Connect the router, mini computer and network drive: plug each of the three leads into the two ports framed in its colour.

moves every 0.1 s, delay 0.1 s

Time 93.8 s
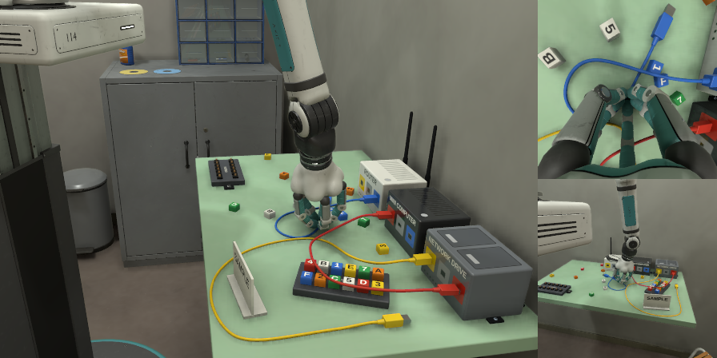C523 R524615465512596527575509434007t500489646i511497647m507510646r494509646l489496646e477461453

R498501498t500502499i496501498m498497499r502497499l504501499
Rt500505497i491503495m495494496r504494496l507503496
Rt500501500i499500500m499499500r499500501l500500501
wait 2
Rm498499499r499501501
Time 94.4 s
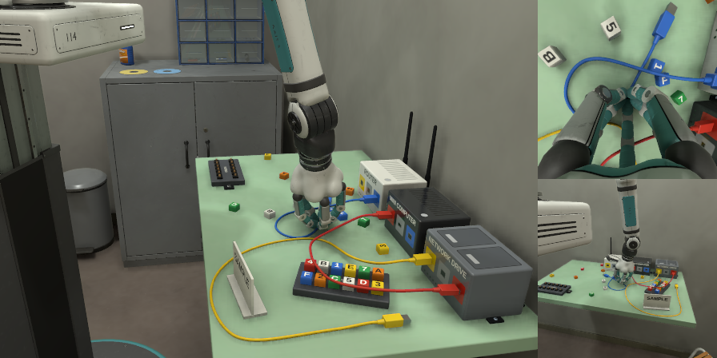C523 R524616464512595527575509434007t500488647i512496648m508510647r495508646l490496646e477461452

Ri498501499
Rr498501501
R497501499l499501500
R494502498500501500500
R490501497500502500500
R486501496500502500500
R484501495500503500500l499500501
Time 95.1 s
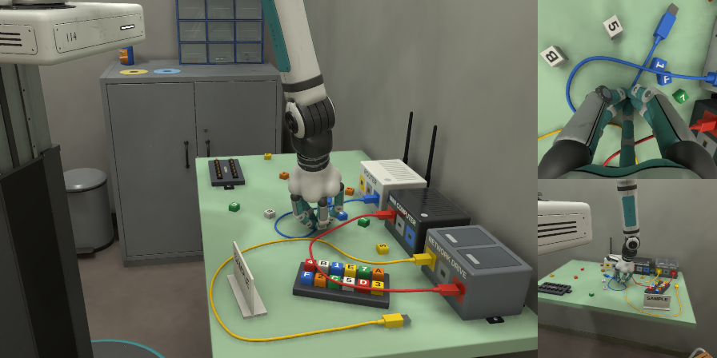C523 R522615464513596527574509433007t500489647i512496648m508510647r495509647l490497646e477461452

R482502494500504500500r497500500
R481502493500505500500i498500499
R480501493500506500500l499500501
R481501494500509500500r497500501
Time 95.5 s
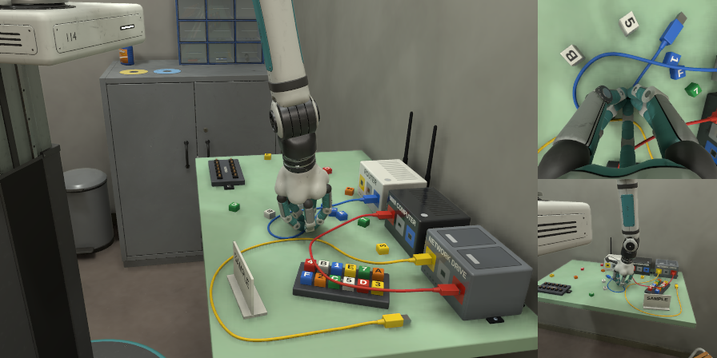C523 R516616461515595526570509429007t500489647i512497648m508510647r495509646l491497646e476459450

R483502493500512500500r497499501
R484502493500515501500
R484501493500517501500l498499501
R484501492500517501500
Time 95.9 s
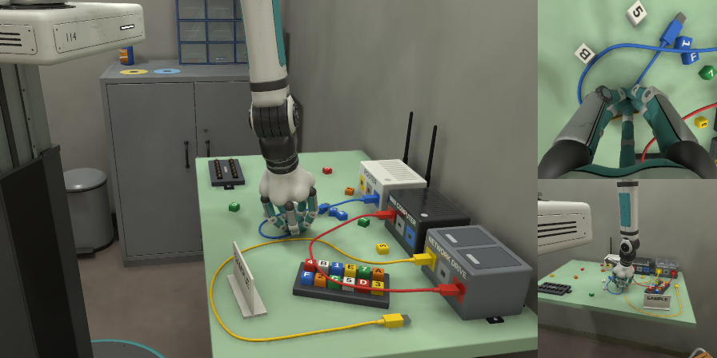C523 R510616458519595523557509418007t500489647i512496648m508510647r495509646l491497646e475457448

R484502492501517501500r496499501
R484502492501517500500
R483501491500516500500
R482501491500516501500
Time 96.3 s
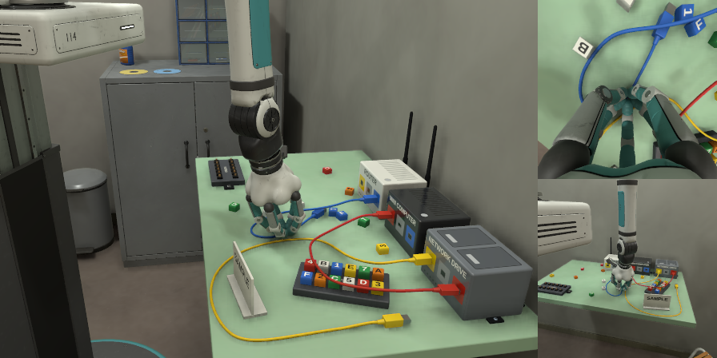C523 R504616455524595519535510407007t500489647i511496648m508510647r494508646l490497646e474455447

R482502491500515501500
R484502492499513500500l498500501
R486502493499511500500
R489501495500508500500
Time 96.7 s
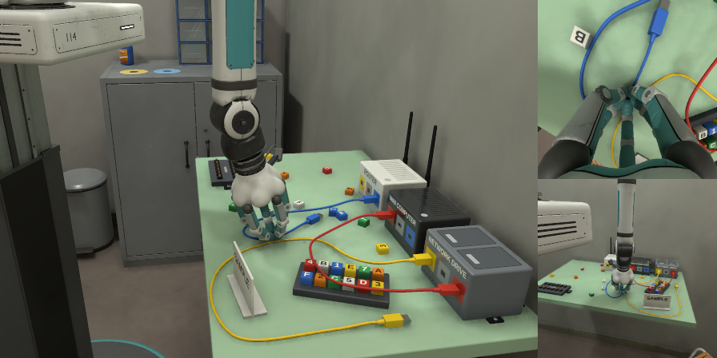C523 R498616451527595513514509401007t500488647i511496648m508510647r494508646l490496646e473454445

R492501497500506500500r496501502l498500502
R494502498
hold
hold
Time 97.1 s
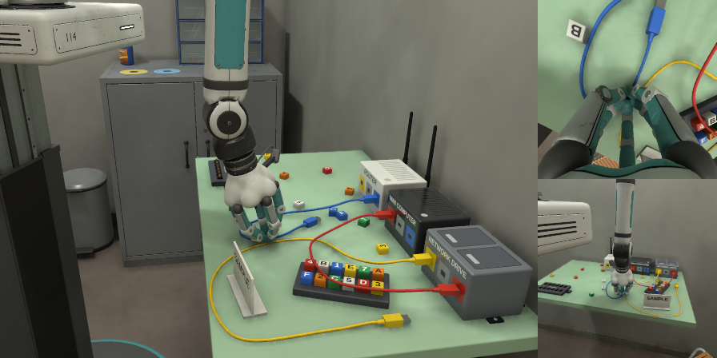C523 R496616450528595510505509401007t500488647i511496648m508510647r494508646l491496647e473454445

hold
Rl497501501
hold
Rr495502502
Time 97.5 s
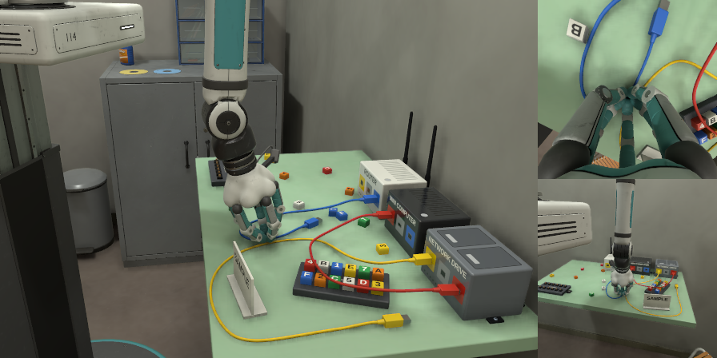C523 R496616450528595510505509401007t500488648i511496648m508510647r494508646l491496647e473454445

Rl496501502
hold
hold
Rr495502502
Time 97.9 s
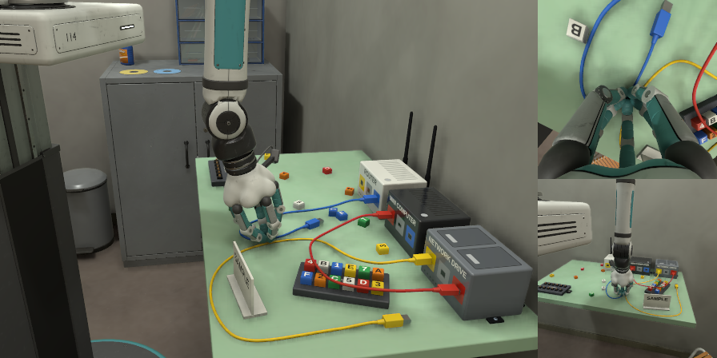C523 R496616450528595510505509401007t500488648i511496648m508510647r494508646l491496646e473454445

hold
R497501499501500501500t500500499i500500499m500500499r493504502l494501502
R498498499502500501500t500496499i504499499m502503499r491507501l490499501
R498494500503501501500t500493499i507498499m504505499r488511501l486498501
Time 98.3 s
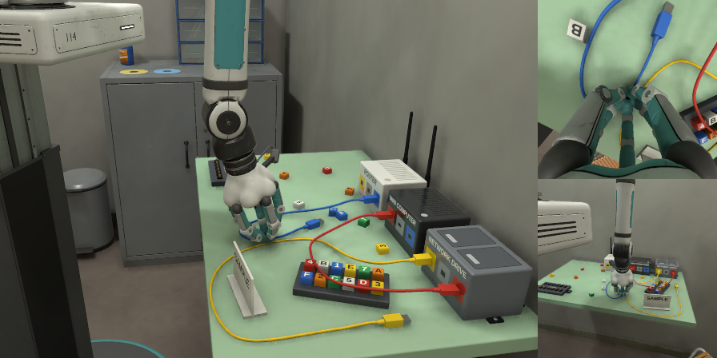C523 R496615450528595511505510401007t500488647i512496648m508510647r494508646l490497647e473454444

R500489500505501501500t500490500i509497500m505508500r488513500l483496500
R503484501507500502500t500489500i511496500m506509500r494510499l490496499
R509482505506498502500t500489500i511496500m507510500r498508499l493496499
R516483508505495502500t500492500i509497500r500504500
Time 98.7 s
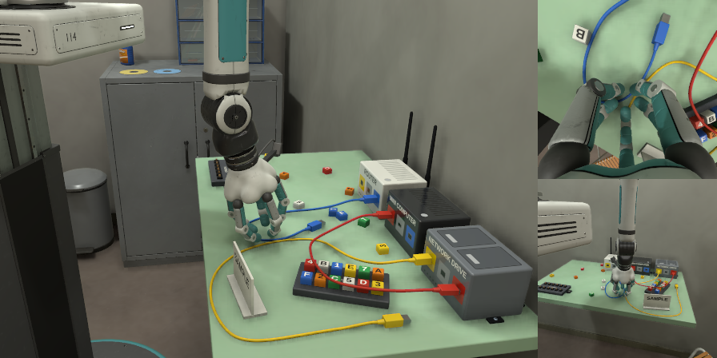C523 R496611451526595517504517401031t500478647i520494647m512517646r482521647l475494647e471450442

R521485511502493503500
R524487513500492503500
R525490515498491502500r501500500
R525492515496491501500
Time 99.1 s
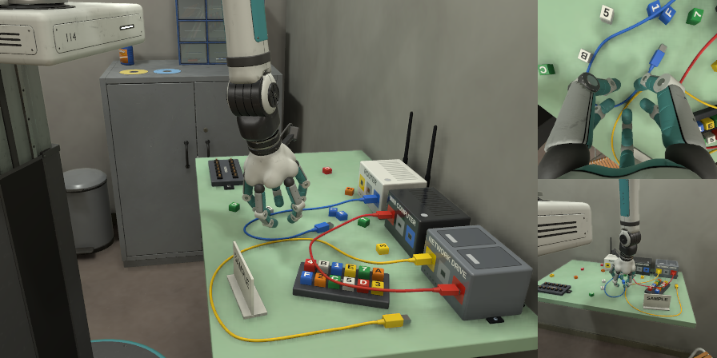C523 R505605455520595522512520403044t500470647i528491647m517524646r482524646l472491646e469446446

R523495514495491502500
R518501512494492503500
R513506508493493503500
R509508505493495502500
